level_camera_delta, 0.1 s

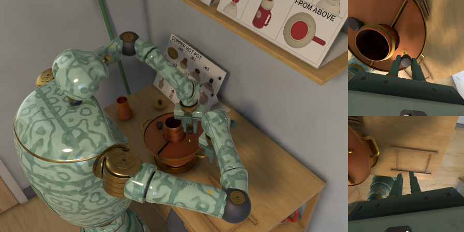R 74 1061 796, 1 100 1, 82 0 -57, 19. L -12 1083 978, 0 100 -1, 98 0 -19, 28. Base. Camera 1309, -5 72 70, 100 7 0

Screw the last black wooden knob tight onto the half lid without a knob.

R500500500 L498509499500500499472 B500500500
